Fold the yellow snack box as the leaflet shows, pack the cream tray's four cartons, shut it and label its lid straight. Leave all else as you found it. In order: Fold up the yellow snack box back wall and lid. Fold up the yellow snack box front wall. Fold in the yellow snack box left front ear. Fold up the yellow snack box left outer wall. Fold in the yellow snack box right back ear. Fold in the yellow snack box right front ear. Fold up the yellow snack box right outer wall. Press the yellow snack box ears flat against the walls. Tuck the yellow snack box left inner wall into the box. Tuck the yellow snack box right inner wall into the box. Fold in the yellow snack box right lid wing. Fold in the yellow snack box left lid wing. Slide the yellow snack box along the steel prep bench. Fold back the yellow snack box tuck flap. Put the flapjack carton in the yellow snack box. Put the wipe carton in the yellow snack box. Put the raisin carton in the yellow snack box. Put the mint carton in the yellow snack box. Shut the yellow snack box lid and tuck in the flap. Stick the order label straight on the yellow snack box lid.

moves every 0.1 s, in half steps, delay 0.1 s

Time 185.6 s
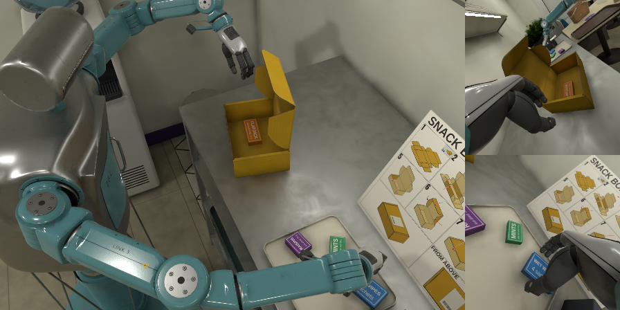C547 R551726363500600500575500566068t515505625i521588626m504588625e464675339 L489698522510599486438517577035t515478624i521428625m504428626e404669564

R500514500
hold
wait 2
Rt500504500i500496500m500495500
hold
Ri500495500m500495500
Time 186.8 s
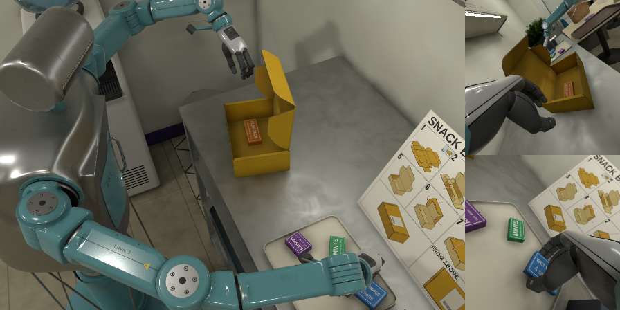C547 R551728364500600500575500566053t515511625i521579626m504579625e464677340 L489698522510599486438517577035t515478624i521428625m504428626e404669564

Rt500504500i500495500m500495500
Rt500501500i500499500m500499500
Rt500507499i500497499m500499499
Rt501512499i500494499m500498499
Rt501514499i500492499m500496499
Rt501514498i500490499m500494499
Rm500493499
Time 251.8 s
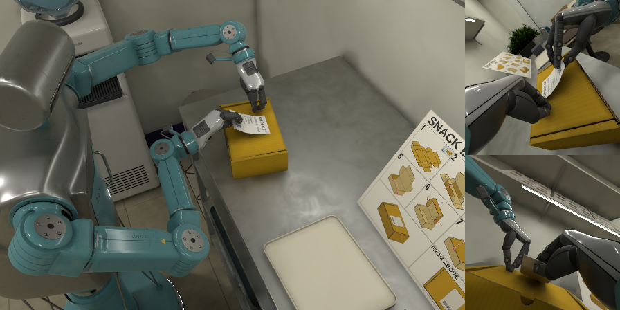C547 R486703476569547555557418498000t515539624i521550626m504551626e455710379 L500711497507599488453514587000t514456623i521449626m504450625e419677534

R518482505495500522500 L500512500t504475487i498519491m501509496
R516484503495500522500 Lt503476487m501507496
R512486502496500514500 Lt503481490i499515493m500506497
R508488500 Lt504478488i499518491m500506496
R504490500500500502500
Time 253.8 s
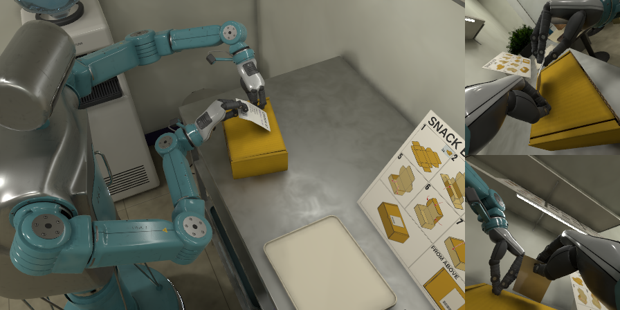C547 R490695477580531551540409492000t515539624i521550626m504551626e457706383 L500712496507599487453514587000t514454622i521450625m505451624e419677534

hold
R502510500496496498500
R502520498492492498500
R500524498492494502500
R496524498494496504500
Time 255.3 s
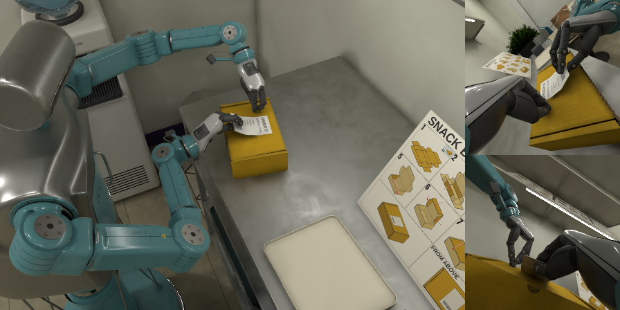C547 R486707477574543552550413500000t515539624i521550626m504551626e455710380 L500712496507599487453514587000t514454622i521450625m505451624e419678534

hold
R504502500 L502492496e502488500
R506502500 L506476490
R506500500 L511470474i498519490
R506500500 L515478457
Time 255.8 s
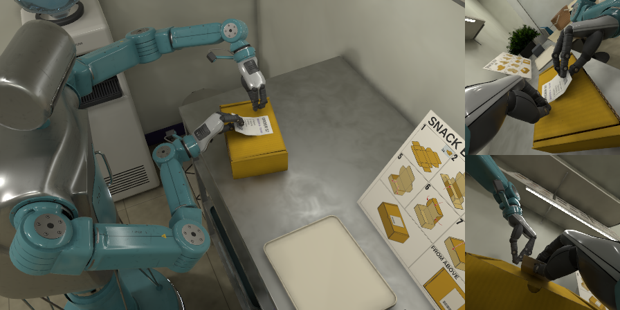C547 R486708477574543552550413500000t515539624i521550626m504551626e455710380 L501709495507599488453514587000t514454622i521450625m505451624e420676534

L516490445
L516498443
L512508452
L509516466
L505522482t504480491i497516492m500507497
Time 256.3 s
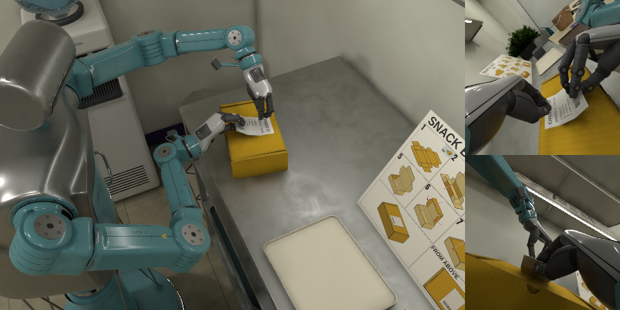C547 R487707477574543552550413500000t515539624i521550626m504551626e455709380 L504708482506599488453514587000t514454622i522451625m505451624e425675529

L502522492t503488494i499511495m499503498
L500522498t501496498i499505498m499501500
L500518500t500504500i499499500m499498501
L500514500t501499499i497502499m500499500
Lt502487494i497510495m500503498
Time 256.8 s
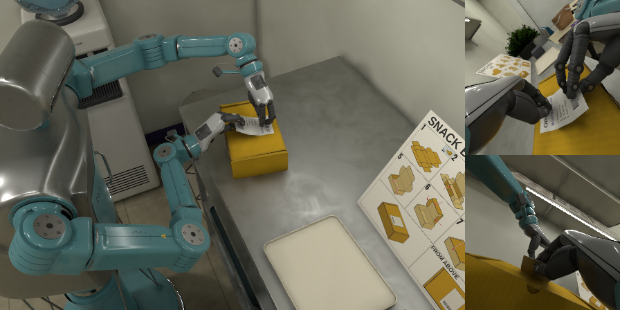C547 R487707477574543552549413500000t515539624i521550625m504551626e455709380 L505711480507599487453515587000t514455622i523450625m504451624e426677528

Lt504477488i497518491m501507496
Lt504477489
hold
Lt506479490i499518491m501508496
Lt506479490
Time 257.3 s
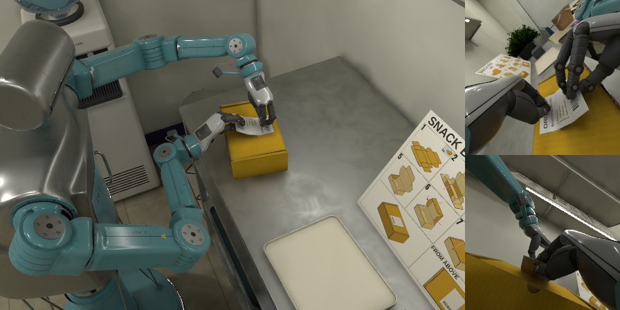C547 R487708477574543552549413500000t515539624i521550625m504551626e455709380 L505712480507599487453515587000t512453621i520451625m504451624e426678528

hold
Lt506479490
Lt505483491i499515493m502506497
Lt504490495i500510496m501503499
Lt502498498i501505498m501501500
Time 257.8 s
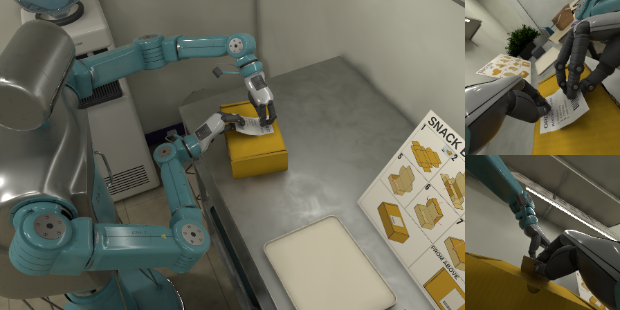C547 R487707477574543552549413500000t515539624i521550625m504551626e455709380 L505712480507599487453515587000t512452621i520451625m503451624e426678528

Lt501505501i502500501m500498502
Rt500503499i500498499m500499499 Lt500505501i500499501
Rt499500500i500499500m500499500 Lm499498502
Rt500499500i500501500m500501500 L500514502t500503500i500499500
Rt500498500i500502500m500502500 Lt501498499i499503499m500499501
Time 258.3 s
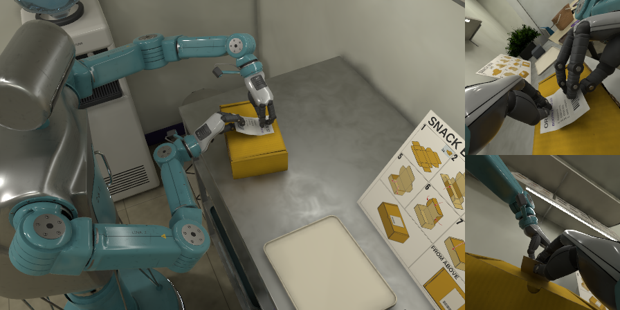C547 R487707477574543552549413500000t515538624i521550626m504551626e455709380 L505711480507599487453515587000t514456622i523450626m503451624e426678528

Rt500498500i500504501m500503500 Lt502486494i498510495m500503499
Rt500497500i500504500m500503500 Lt504476489i497516492m501506497
Rt500491500i500514501m500510500 Li497516491
Rt500489500i500514501m500510500 Lm501506497
Rt501489500i500509500 Li499516492
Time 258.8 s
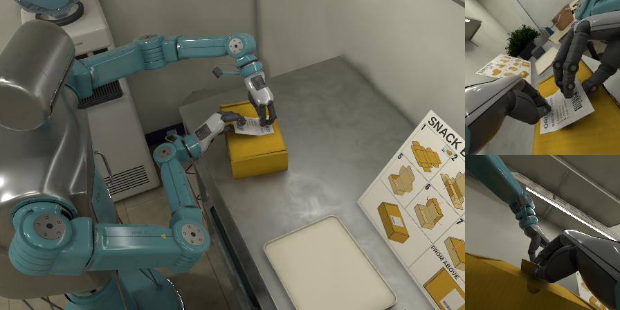C547 R487707477574543552550413500012t514531625i521559626m504558626e455709380 L505712480507599487453515587000t512452620i520452624m503451624e426678528

Rt501492499i500502499m500504500 Lm502507497
Rt502496499 Lt507480491i499516492
hold
Rt502500500 Lt504487494i500511495m501505498
Rt502501500 Lt502495497i500505498m500502500
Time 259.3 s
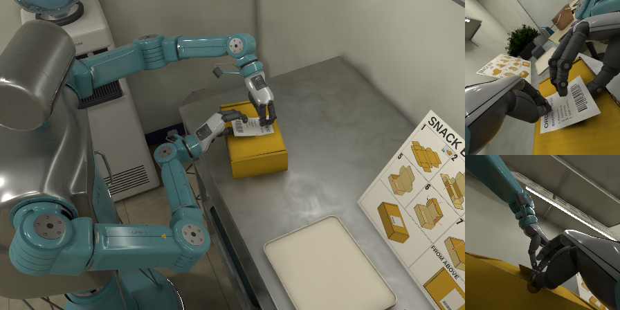C547 R487708477574542552549413500026t515523624i521564625m504564626e455709380 L505712480507599487453515587000t513451621i522453624m504451624e426678528

Rt502502500 Lt500503500i499499501m500500501
Rt502502500 Lt499507502i498495502m500498502
Rt502502500
Rt502502501 Lt499505501m499498502
Rt501502501 Lt499505501i501498501
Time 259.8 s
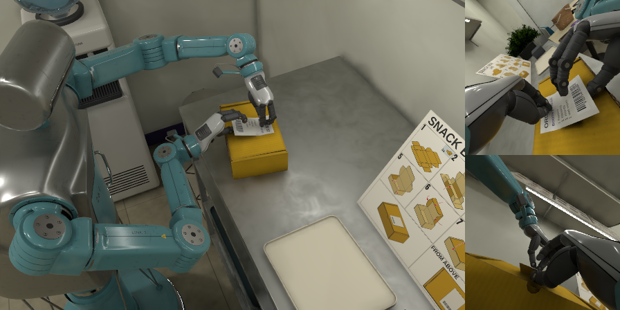C547 R487707477574542552549413500024t516525624i521564625m504564626e455709380 L505711480508599487453515587000t513453621i523452625m504451624e426678528

Rt499503501
Rt499504500 Lt499505501i501498501m499497502
R500500500 Lt499505501
R496498500 Li501497501
R494498500 Lt499505501
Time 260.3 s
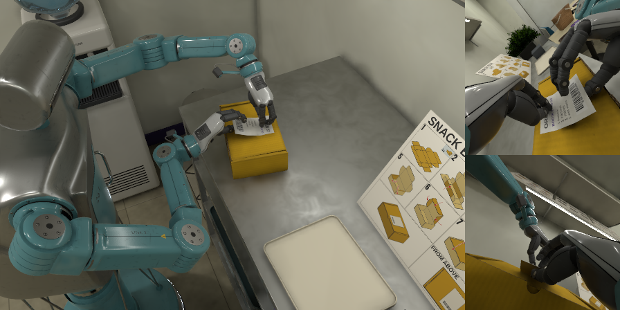C547 R486707477574543552550413500020t516529625i521564625m504564626e455709380 L505711480507599487453515587000t513454620i523452625m503451624e426678528

R494500500
R494500500 Lt499505501
R494498500
R496498500
R498500500
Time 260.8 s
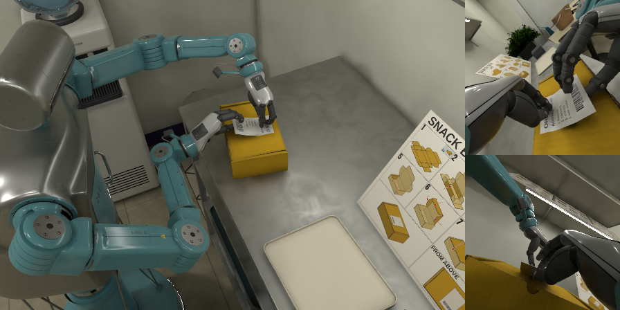C547 R485707477574543552550413500019t516529624i521564625m504564626e455710380 L505711480507599487453515587000t513456620i524451625m503451624e426678528

hold
hold
hold
hold
Li500499500
R504502502
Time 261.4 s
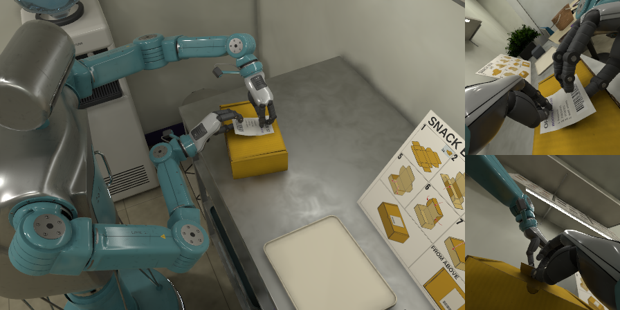C547 R484707477574543552550413500019t516529624i521564625m504564626e455710380 L505711480507599487453515587000t513457620i524451625m503451624e426678528

hold
hold
Li499500500
Lt499501501i499501500
hold
R496500498 Li499501500
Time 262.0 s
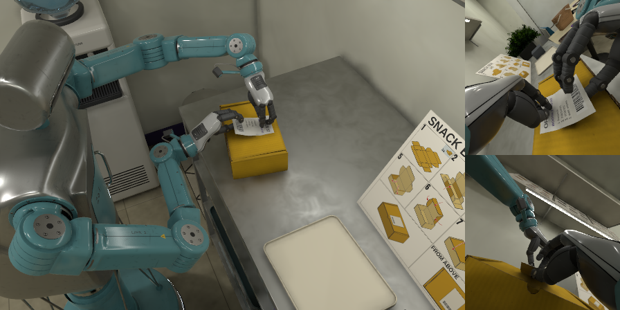C547 R485707477574543552549413500019t516529624i521564625m504564626e455710380 L505711480507599487453515587000t513458621i523450626m503451624e426678528

R486500498 Lt499500500i499501500
R480500497 Lt500499500i499502499m500498502
R478500497 Lt501488496i498509496m501502500
R476492487e502502496 Lt503478491i497516492m501505498
R471482473e508500486 Lt504476489i497517491m501507497
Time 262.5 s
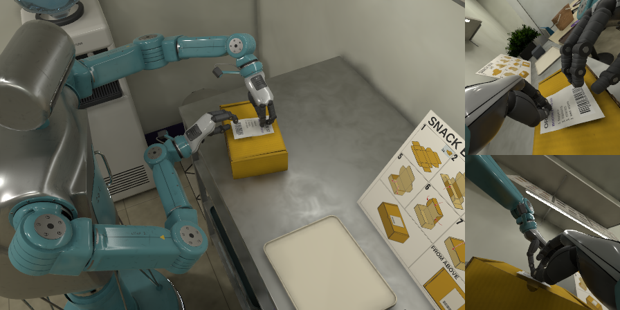C547 R480706476574543552550413500019t516529624i521564625m504564626e454711380 L505711480508599487453515587000t513456621i522452625m503451624e426678528

R470472457e509500474
R474468445e511500466 Lt505479490i499516492
R484468433e514498453 Lt506479490m502507497
R495468422e518494439
R501466414e518490429 Lt505483493i500513494m502505498
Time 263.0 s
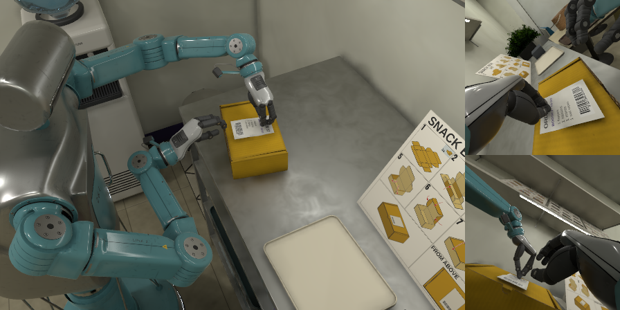C547 R473699462574543552550413501019t516529624i521564625m504564626e456711373 L505711480508599487453515587000t512453621i520452624m503451624e426678528

R503466412e515486425 Lt504491496i501508497m501503499
R505468412e513484421 Lt503499499i503503499m500500501
R505468412e509482422 Lt502505501i504500501m499498502
R504478438e504486444 Li501499501e500496502
R503490474 Lm499497502
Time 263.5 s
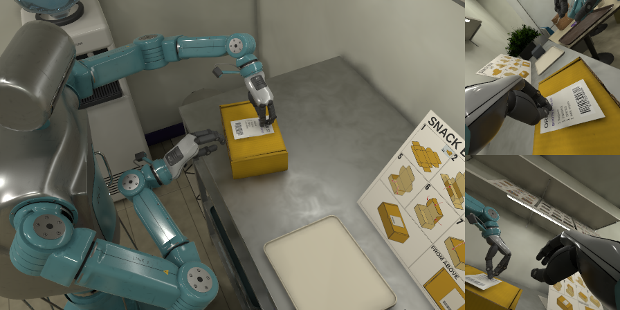C547 R474690439574543552550413500019t516530624i521564625m504564626e460707352 L505711480508599487453515587000t513455621i523451625m503451624e426678528

Lt500503500
hold
hold
L490514502
L480514501
L472514499
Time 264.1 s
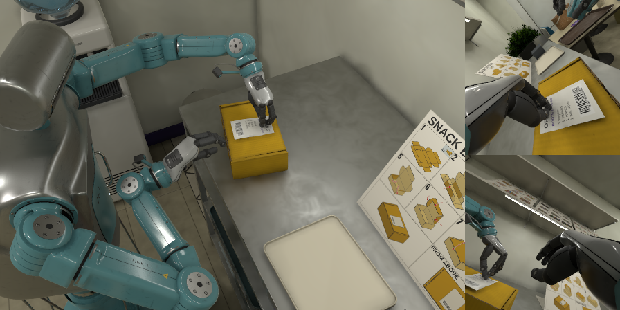C547 R474689437574543552550413500019t516530624i521564625m504564626e461706349 L505711480508599487453515587000t513457621i523450626m503450624e425677529

L470514497
L472512497t501496499i499503499m500500501
L472512499t502485495i498511496m500504499
L472512499t504476489i497517491m501508496
L472512499t504477489
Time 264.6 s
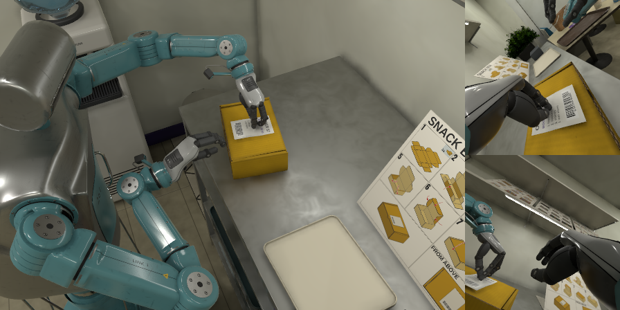C547 R474689437574543552550413500019t516530624i521564625m504564626e461706349 L498711479508599487453515587000t513456621i523451625m502450625e420677533

L472512499t505480490i497515492m502507496
L472512499t506481491
L472510497m503508496
L472508497t507481491
L472508499m503509496
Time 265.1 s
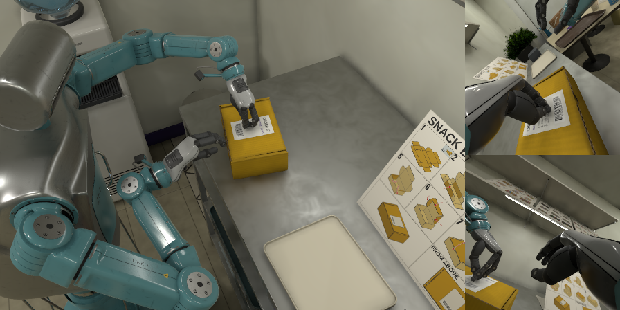C547 R474689437574543552550413500019t516530624i521564625m504564626e461706349 L492712479508599488453515587000t511451620i520454624m502449624e416678537

L474508499t505487494i500510495m502507497
L484508499t504495498i501505499m501504499
Lt502503501i502499501m500502500
Lt501506502i500497502m500500501
Lt500506501i500498501
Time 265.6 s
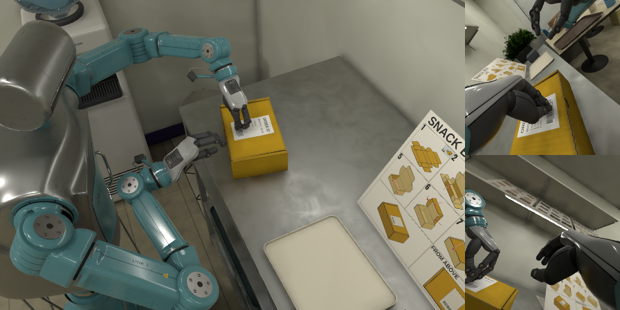C547 R474689437574543552550413500019t516530624i521564625m504564626e461706349 L487712478508599487453515587000t513452621i523452625m503449625e413678539

hold
L496508508
L495510520
L497510530i501499500
L505510532
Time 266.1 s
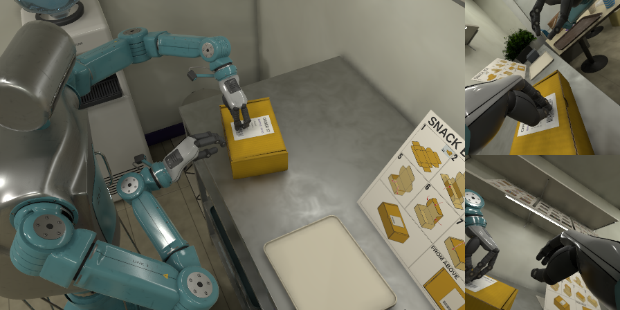C547 R474689437574543552550413500019t516530624i521564625m504564626e461706349 L487712479507599487453515587000t512455621i523451625m503448626e412678539

L517510527
L529510517m500501500
L534510511
L536510509i499500500e525494483
L536510509
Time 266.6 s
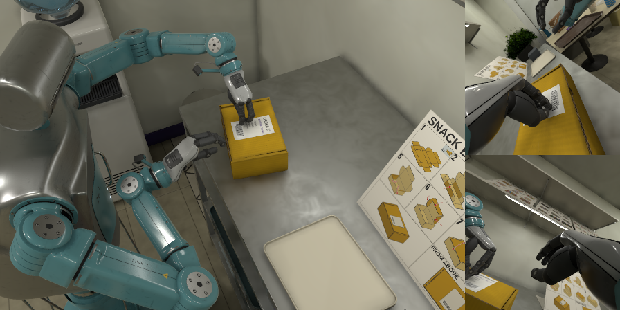C547 R474689437574543552550413500019t516530624i521564625m504564626e461706349 L492712484507599487453515587000t513457621i524450625m504451624e414678538

L538510509
L538510507t501490497i499507498m500501500
L538510507t503480492i497514494m500505498
L536510505t504475489i497517492m501506497
L534510503m501506497
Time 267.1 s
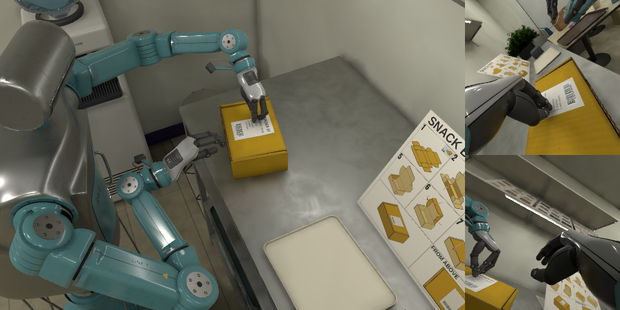C547 R474689437574543552549413500019t516530624i521564625m504564626e461706349 L501712486507599487453515587000t514455621i524453625m503452623e421677532

L528510493i497511494
L517510483i499513492
L509512476t505486494i501509496m501505499
L505512472t504494497i503503499m501502500
L503512470t501503500i501497501m500499501
